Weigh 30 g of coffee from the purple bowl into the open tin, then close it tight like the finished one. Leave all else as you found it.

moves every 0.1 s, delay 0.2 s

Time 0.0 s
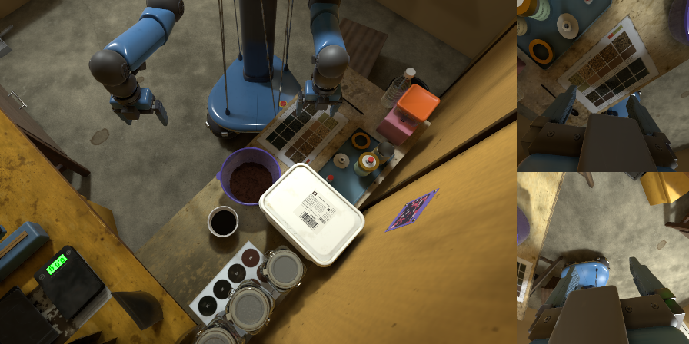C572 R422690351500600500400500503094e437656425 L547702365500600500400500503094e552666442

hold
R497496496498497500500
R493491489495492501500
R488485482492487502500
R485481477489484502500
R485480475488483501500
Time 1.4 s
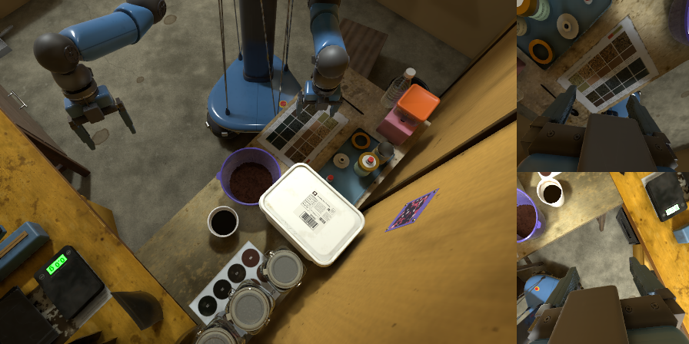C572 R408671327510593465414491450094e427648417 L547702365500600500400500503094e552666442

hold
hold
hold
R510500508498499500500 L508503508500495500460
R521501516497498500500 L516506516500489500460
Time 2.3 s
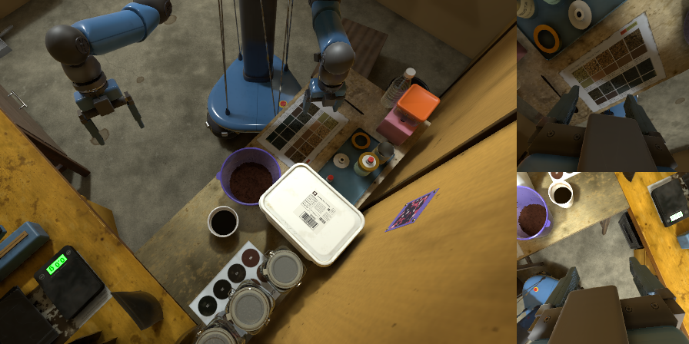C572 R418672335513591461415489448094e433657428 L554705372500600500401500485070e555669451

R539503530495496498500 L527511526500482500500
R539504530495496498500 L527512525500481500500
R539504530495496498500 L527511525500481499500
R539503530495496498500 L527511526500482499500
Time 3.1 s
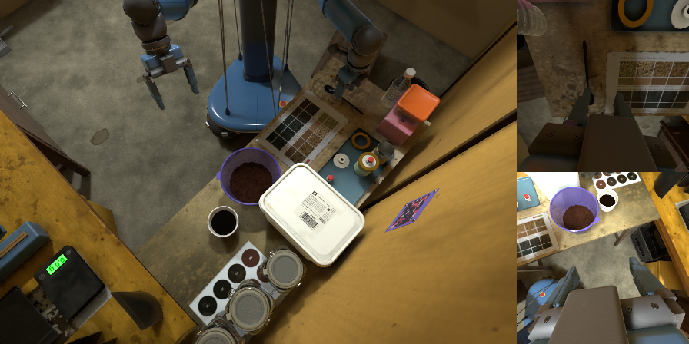C572 R452674362520583447420483442094e446670462 L578716395499600500425499434044e554671471

R511501508 L506510506501495500500
R503501502500499499500
hold
hold
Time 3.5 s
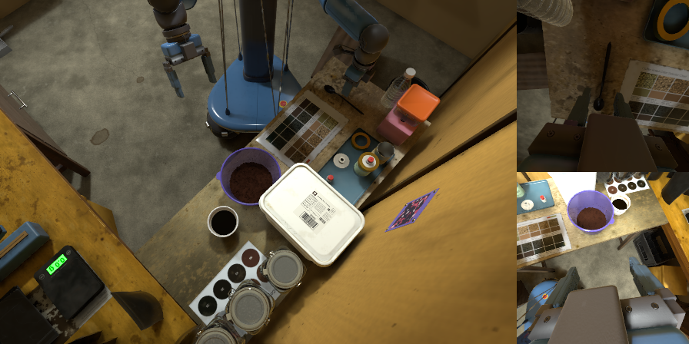C572 R460675368523580445422481441094e447671468 L583721400499600500433500426044e554671473

hold
hold
L505511496500500500478
L510523491
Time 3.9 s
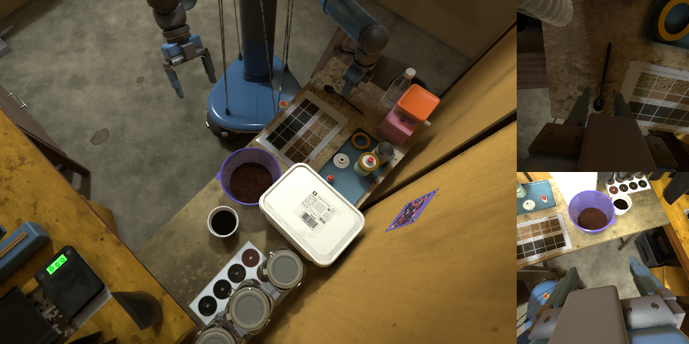C572 R460675368523580445422482440094e447671468 L583721400500600500433500426044e554671473

L510528490
L509528491
L506524495
L502517498499500499500
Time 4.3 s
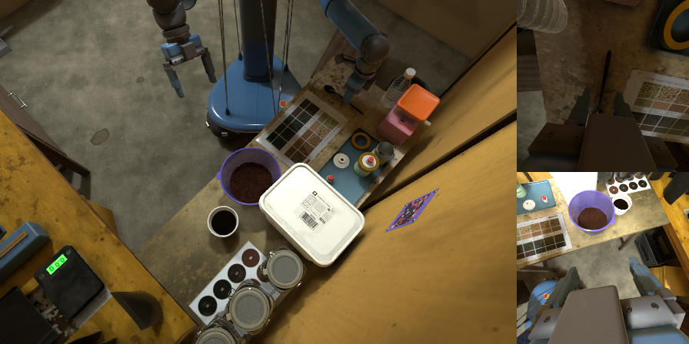C572 R460675368523580445422482440094e447671468 L587730396499600501433500426030e555671469

L500508500
hold
L500500500
hold
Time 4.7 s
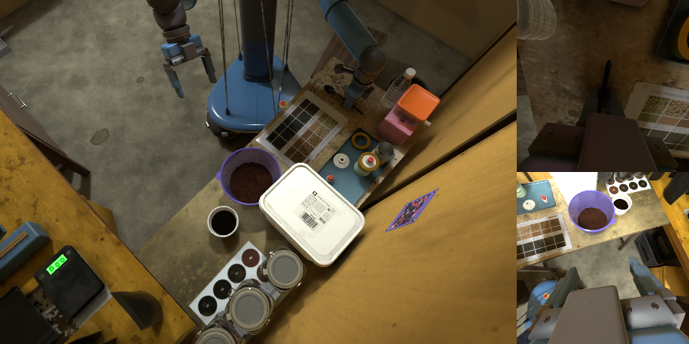C572 R460675368523580445422482440094e447671468 L588737395500600500433500426022e556671468

L500500500500500500478
hold
hold
hold
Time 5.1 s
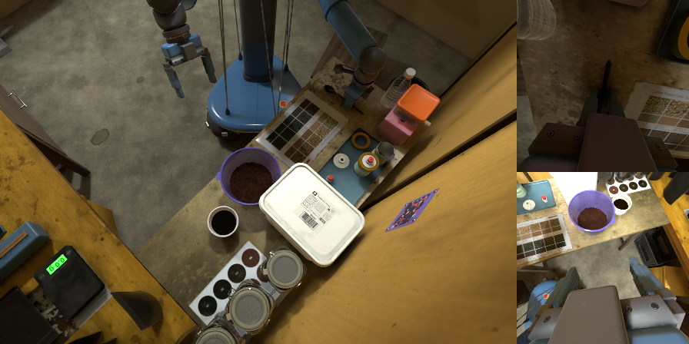C572 R460675368523580445422482440094e447671468 L588737395500600500433500426022e556671468

hold
hold
hold
hold
hold
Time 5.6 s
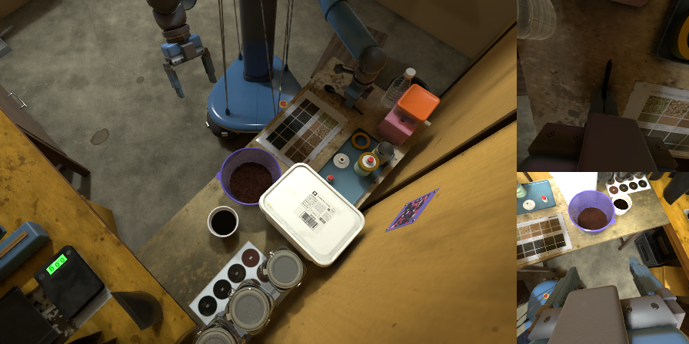C572 R460675368523580445422482440094e447671468 L588737395500600500433500426006e556671468

hold
L500486500
L499472499
L494466492497505497500
L487467484493511494500
L481471480491515492500
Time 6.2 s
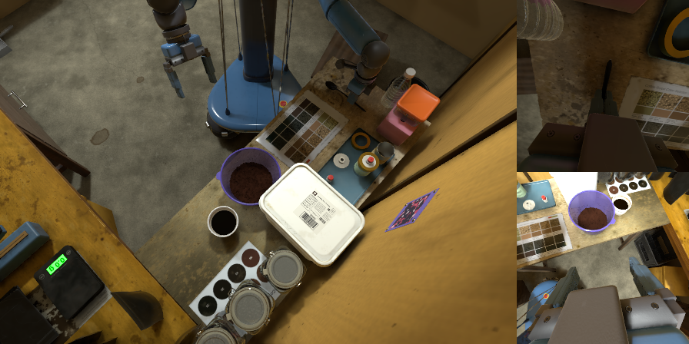C572 R460675368523580445422482440094e447671468 L587727394502600498431500428006e555671469

L478474479490517492500
L476475481488518492500
L474474485487518493500
L473473492487518494500
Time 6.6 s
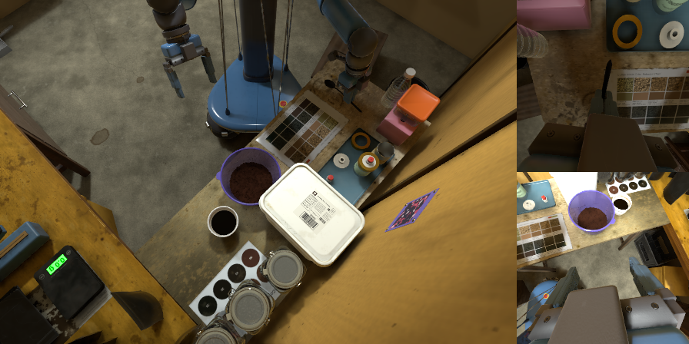C572 R460675368523580445422482440094e447671468 L576713384513597478413500450006e554671474

L472473497487518495500
L472473503486518496500
L472473508486517496500
L473474513486517497500
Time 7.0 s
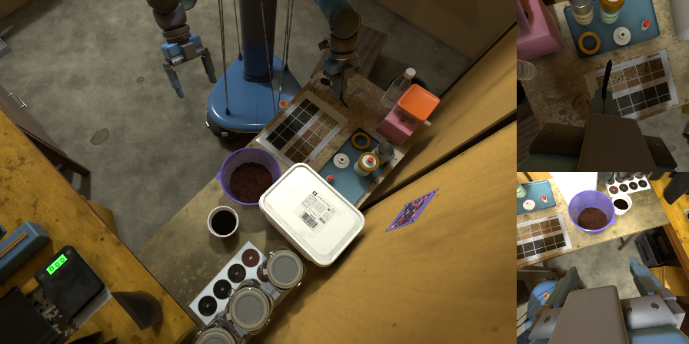C572 R460675368523580445422482440094e447671468 L564701384511589455403500476006e554670485

L476477516486517499500
L480481516488515500500
L485486513491511500500
L492492507495506500500
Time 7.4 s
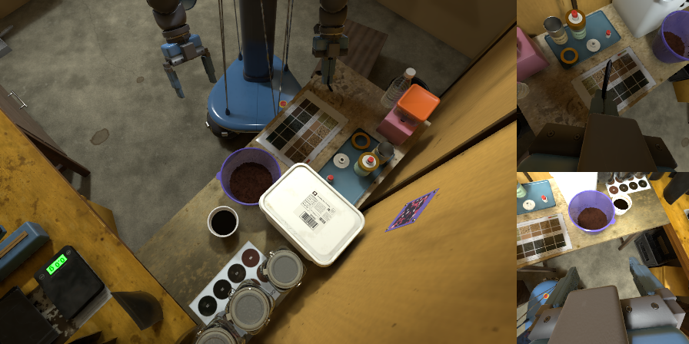C572 R460675368523580445422482440094e447671468 L554693390502579439400500497006e555665503

hold
hold
hold
hold
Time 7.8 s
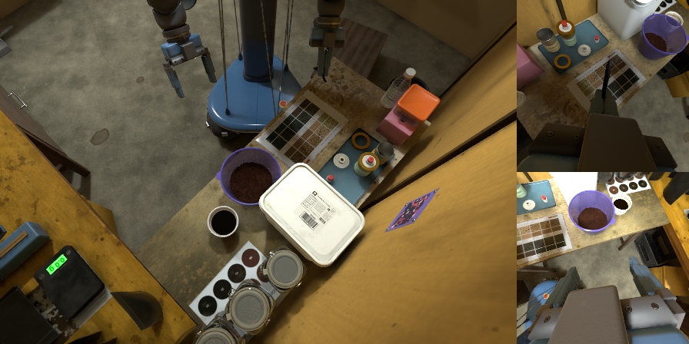C572 R460675368523580445422482440094e447671468 L552690391498576435400500502006e555664507

L500500501 B502498506
B506496516
B511493527
B516490536
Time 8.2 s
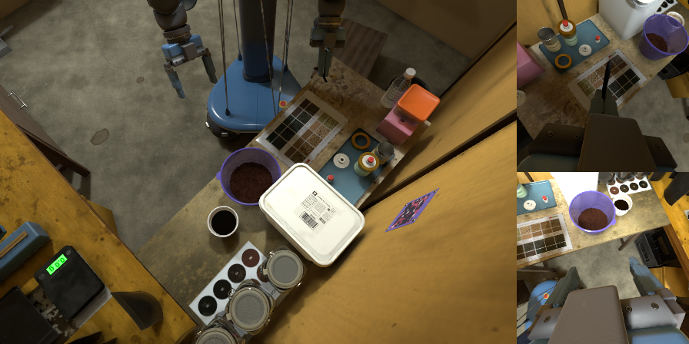C572 R462675367524580446423482439094e446671465 L554690392500576435400500500006e554664507

B520488546
B523486555
B526484563
B529483569
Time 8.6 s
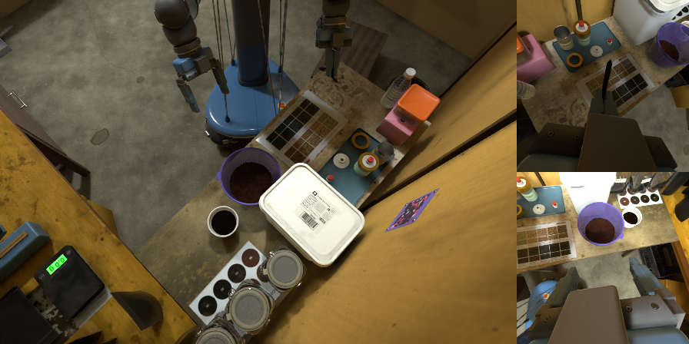C572 R474675354531580450432482429094e446671450 L562691391509577436401500486006e547664506

B530482573
B531482575
B532481577
B533481578
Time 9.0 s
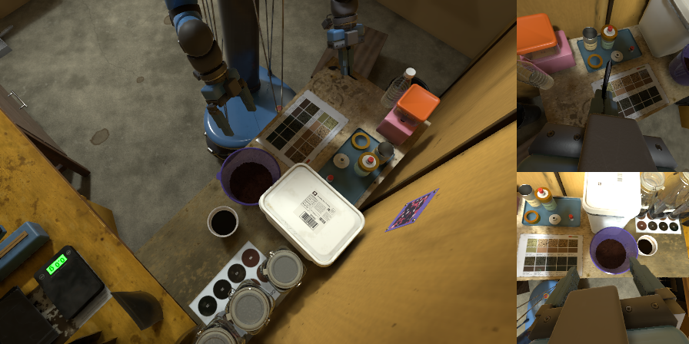C572 R498675338542580458450482416094e448671425 L575691394523576440406500465006e535664502

B532482576
B530483572
B528484567
B525485561
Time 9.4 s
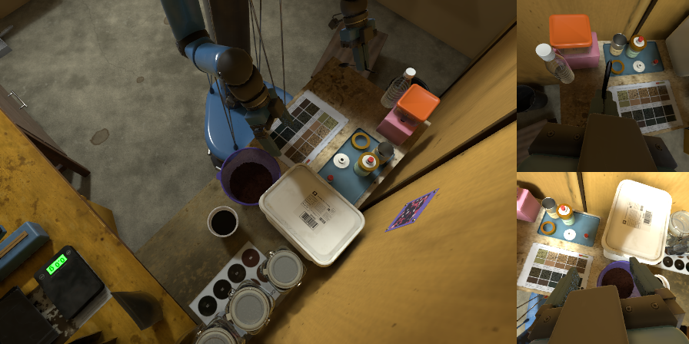C572 R526675327550580469470482406094e458671401 L588691399536577447417500444006e524664496

B522486553
B518488544
B514491534
B509494524
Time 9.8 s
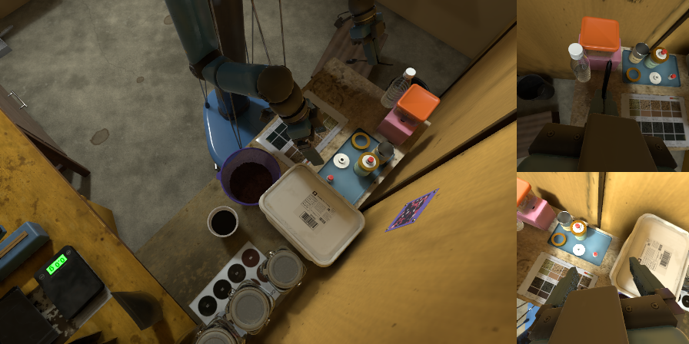C572 R547675323555581477486482403094e468671385 L596691405544577453427500431006e517664489

B505497514
hold
hold
hold
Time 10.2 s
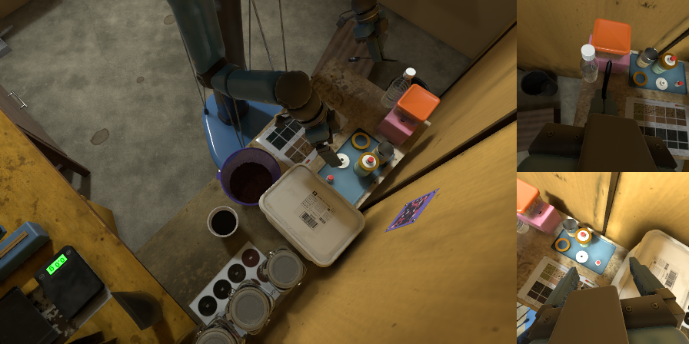C572 R554675323556581480491482402094e471671381 L599691407546577456431500428006e515664488

hold
hold
hold
hold
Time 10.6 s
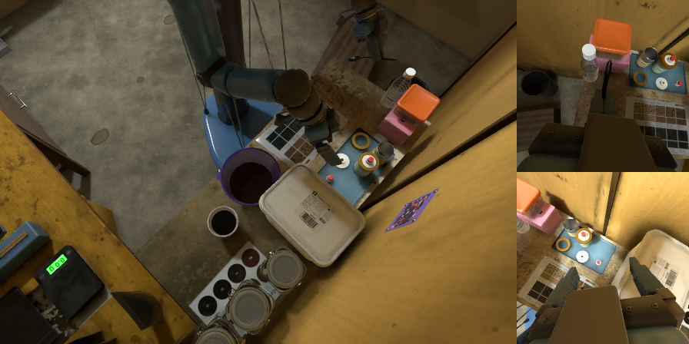C572 R553675324556580480491482402094e471671381 L598691407546576455431500428006e515664488

hold
hold
R509507504501498502500
R520514507502496503500
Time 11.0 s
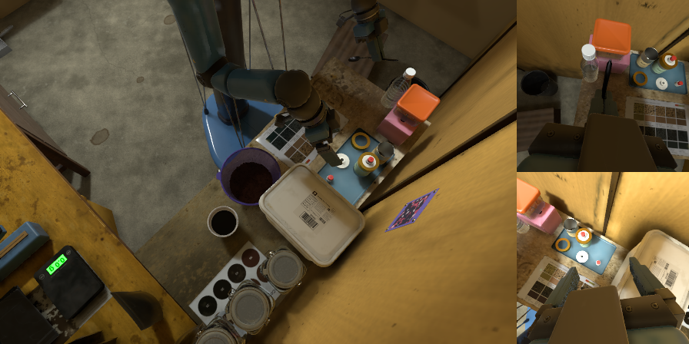C572 R553675324556580480491482402094e471671381 L599691407546576455431500428006e515664488

R529520509503495504500
R534524511504494506500
R537526513504494506500
R537526514504494506500
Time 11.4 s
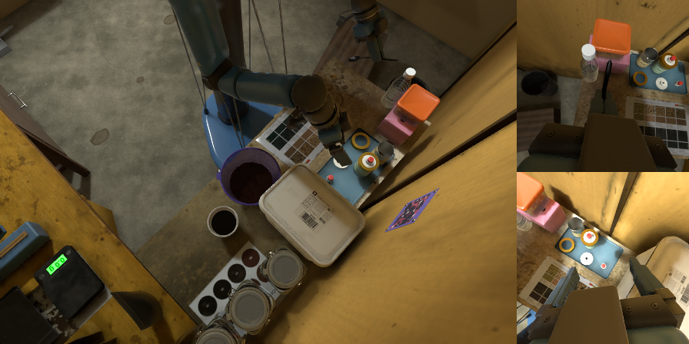C572 R565684328551585488500486401094e477670377 L598691407547577455431500428006e515664488

R536526513504493507500
R536526513503493507500
R536526513503493506500
R536526513503493506500
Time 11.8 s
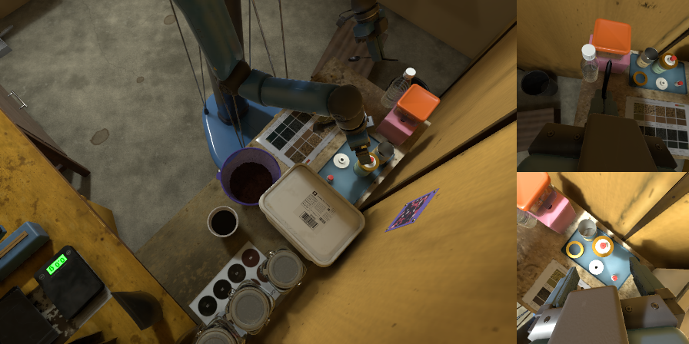C572 R581696333543590497511492401094e490667372 L598691407547576455431500428006e515664488

R536525512503494506500
R534524511503494506500
R527519509502495505500
R519513507501496504500
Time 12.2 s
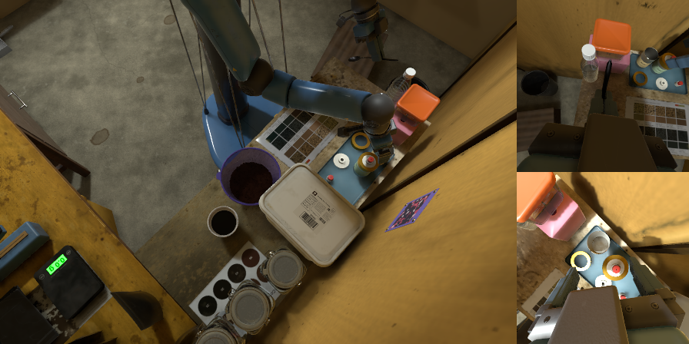C572 R597707339533594505521498402094e505661368 L599691407547577455431500428006e515664488

R510507504
hold
hold
hold
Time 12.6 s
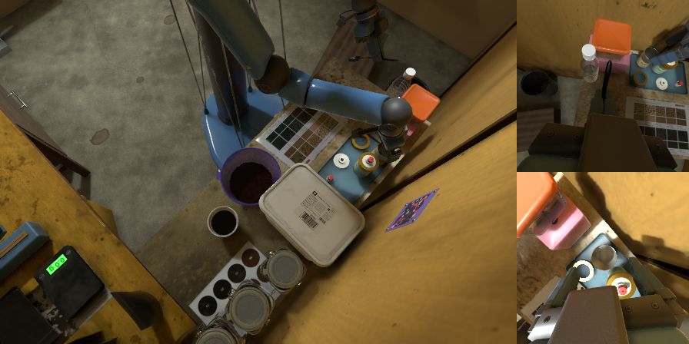C572 R602711341530595507525500403094e511657367 L599691407546577455431500428006e515664488

hold
hold
R503511499500500500478
R506523499
R509530500
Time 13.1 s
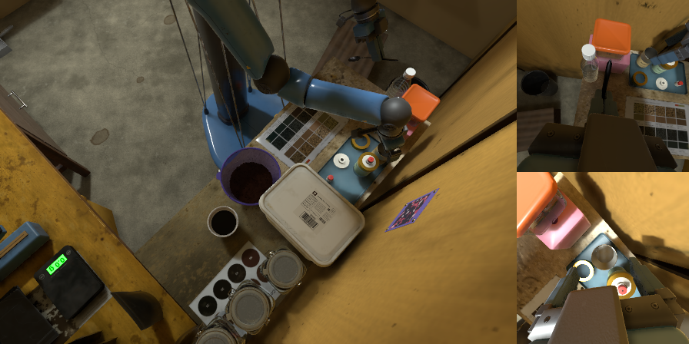C572 R602711341530595507524500403094e511657367 L599691407546577455431500428006e515664488

R510532501
R509529501
R506523502
R503511501
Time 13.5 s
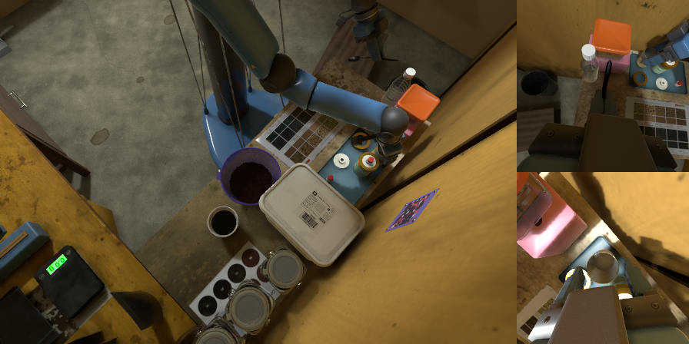C572 R607726341530595507525500403072e517653365 L599691407546577455431500428006e515664488

R501502501
hold
hold
R500500500500500500460
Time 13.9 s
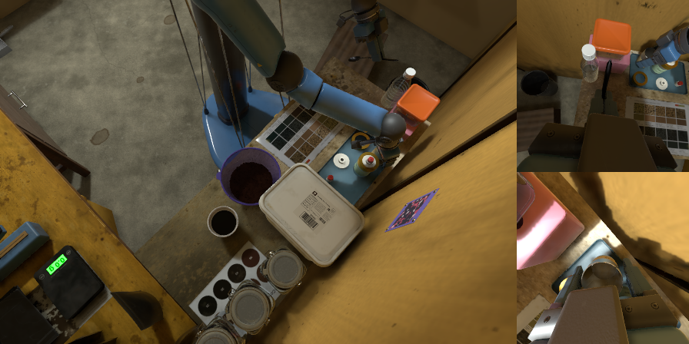C572 R608729341530595507524500403072e518652365 L599691407546577455431500428006e515664488

R500500500500500500460
R500500500500500500460
hold
R500499500500500500460
R500499500500500500490
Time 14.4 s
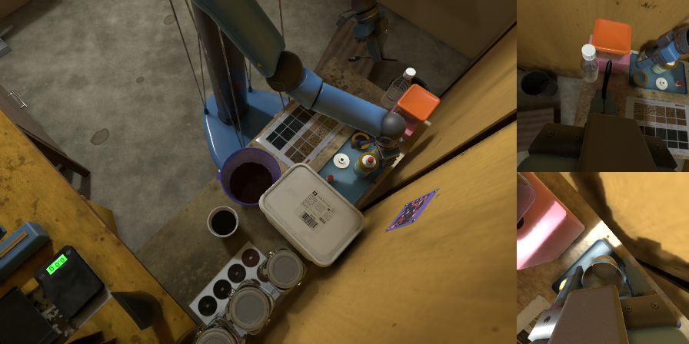C572 R608730341530595507524500403059e518652365 L599691407546577455431500428006e515664488

R500499500500500500490
R500500500500500500490
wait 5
R500485500
R499469502
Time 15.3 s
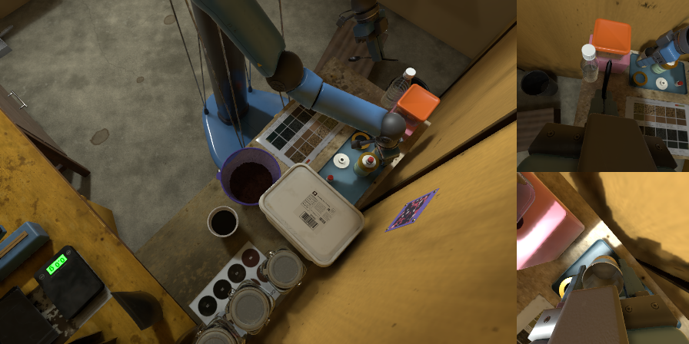C572 R608729341530595507524500403057e519652365 L599691407546577455431500428006e515664488

R494457512
R487453523
R475457531
R462464534
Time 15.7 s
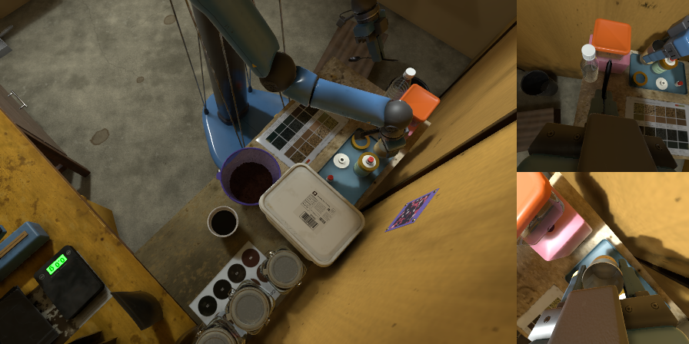C572 R605712346530595507524499403057e512657369 L599691407546577455431500428006e515664488

R452472532501500500500
R445479527
R440485521
R438490514
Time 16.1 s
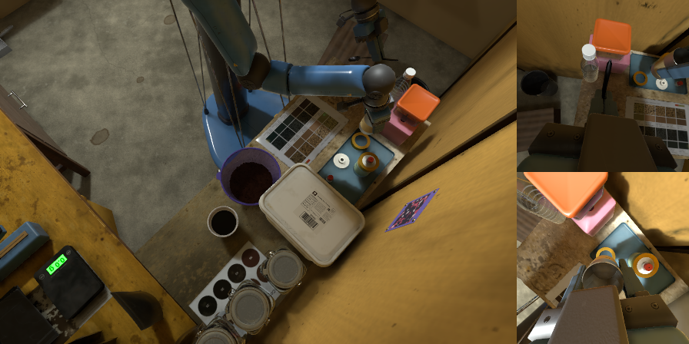C572 R585699360531595507524499403057e494666377 L599691407546577455431500428006e515664488

R439494505
R443496498
R455498492
R469500489
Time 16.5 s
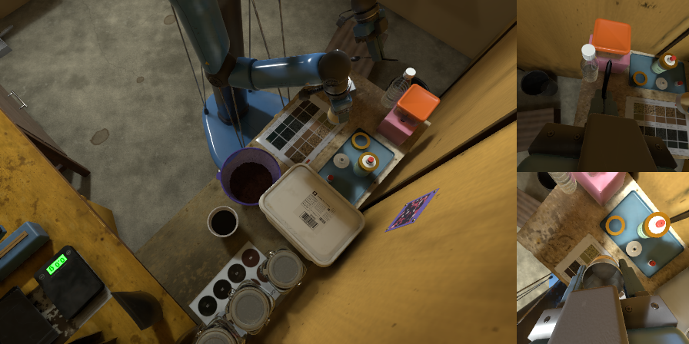C572 R559696362531595508524500403057e472671383 L598691407546576455431500428006e515664488

R484501492
R495501497
hold
hold
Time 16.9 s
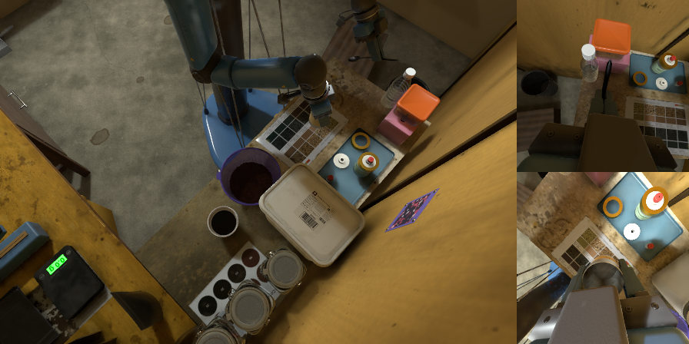C572 R550695359530595508524500403057e466671385 L598691407546577455431500428006e515664488

hold
B499496496
B498489489
B497480481
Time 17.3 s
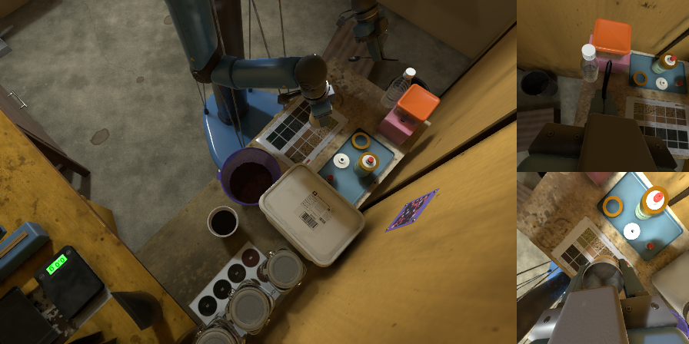C572 R550696359530595507524500403057e465671385 L598691407546577455430500428006e515664487

B496473474
B494466468
B493460463
B492455458
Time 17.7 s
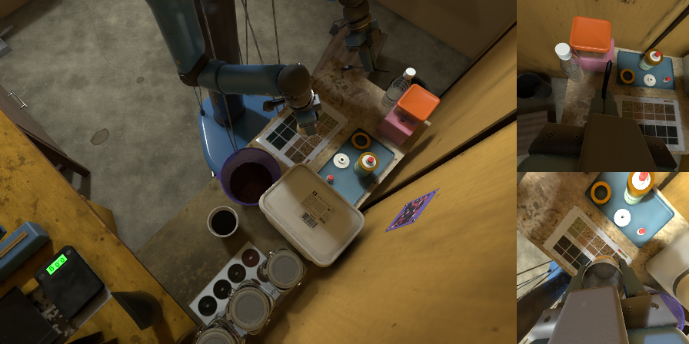C572 R535696348530595505516500401057e452671381 L587691392543577452425500434006e510664479

B491452453
B490450451
B490448449
B490447449
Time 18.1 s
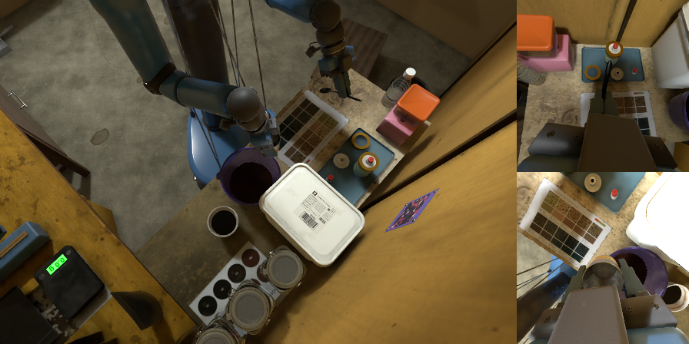C572 R499696328531595500501500400057e427671374 L557691364534577446416500446006e497664464

B490448450
B490450452
B491454455
B492458459
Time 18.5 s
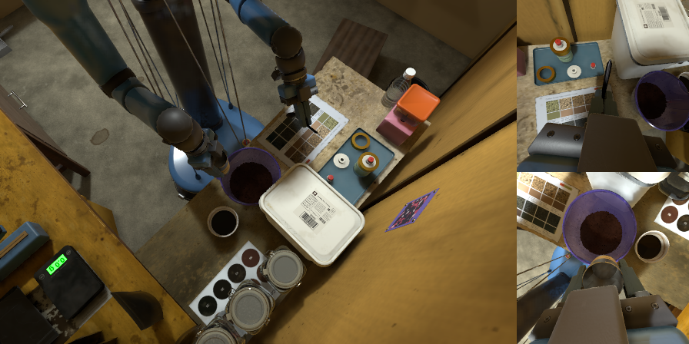C572 R467696316531595496487500401057e398671372 L529691344527577442409500458006e482664449

B494464464
B495469470
B496476477
B497484484
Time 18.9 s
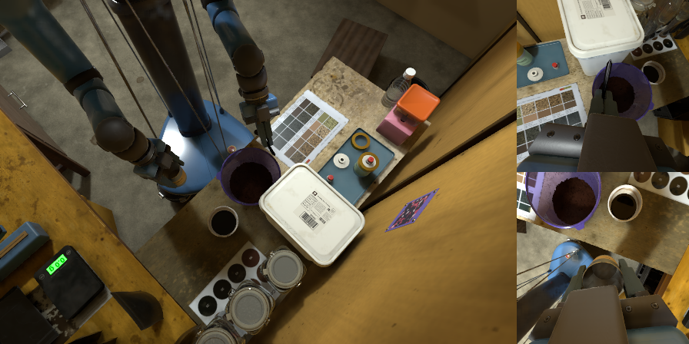C572 R439696310531595493476500403057e377671373 L504690330520576439405500469006e469664440

B499492491
hold
hold
hold
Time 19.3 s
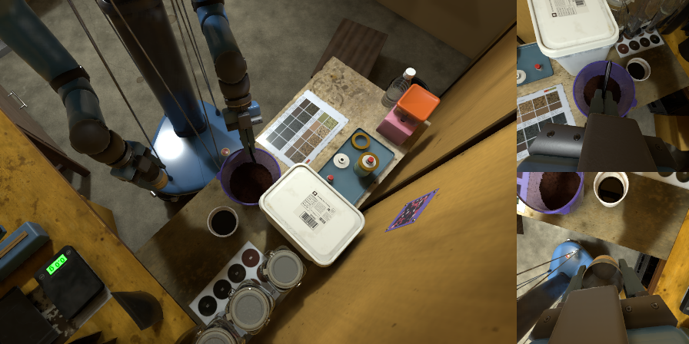C572 R432696309530595492473500404057e371671374 L497690327518576438404500472006e465664438

hold
hold
hold
hold
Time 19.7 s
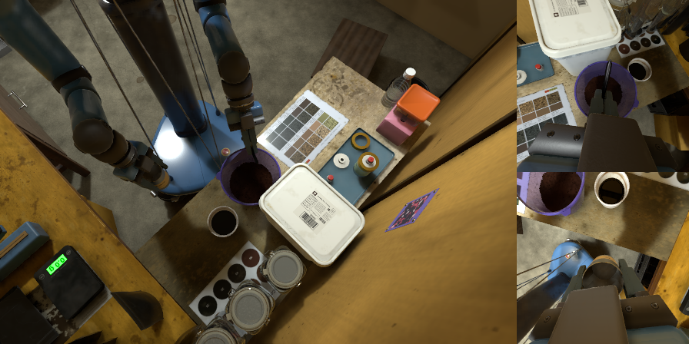C572 R433696309530595492473500404057e372671374 L498691327518577438404500472006e466664438

hold
hold
R492502490500505500500
R483504480500511500500
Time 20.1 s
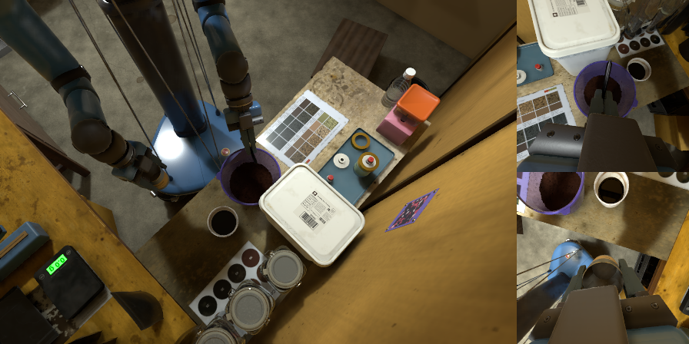C572 R432696309530595492473500404057e372671374 L498691327518577438404500472006e465664438

R477506472500515500500
R474508468500518500500
R473508467500519500500
R473508466499519501500
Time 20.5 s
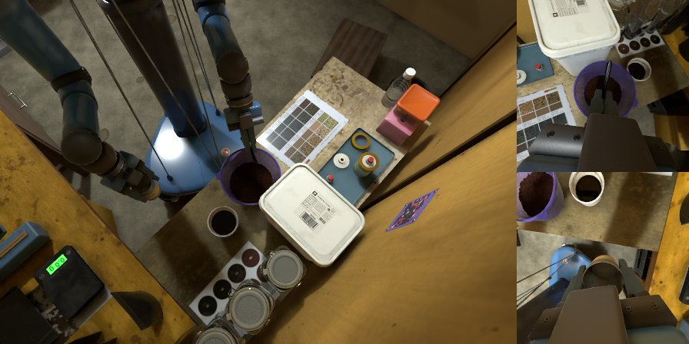C572 R423698298528595486453501412057e372671372 L498691327518576438404500472006e465664438

R472508466499519501500
R472508466500519500500
R472507466500519500500
R472507467500518501500
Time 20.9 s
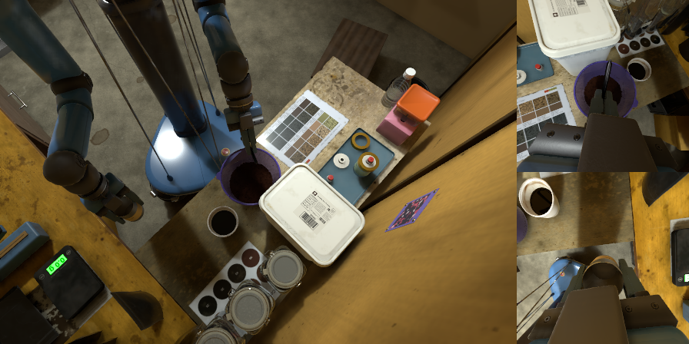C572 R411702283523595479430501429057e374671368 L498691327518576438404500472006e465664438

R472508467499518501500
R472508467499519500500
R472507467500519500500
R472507467500519501500
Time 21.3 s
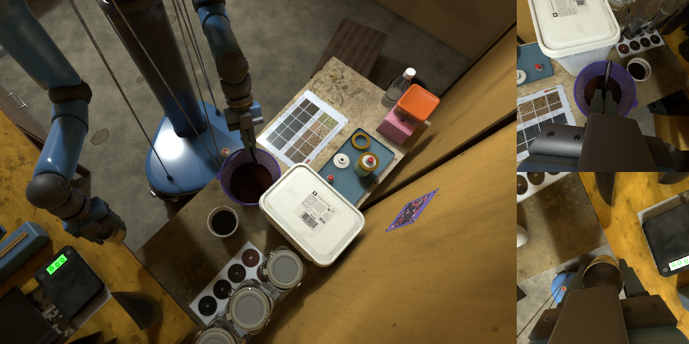C572 R399706268516595473413501451057e375670360 L498691327518577438404500472006e465664438

R472508467500519501500
R472508467500518500500
R472507468500518500500
R473507470499518501500
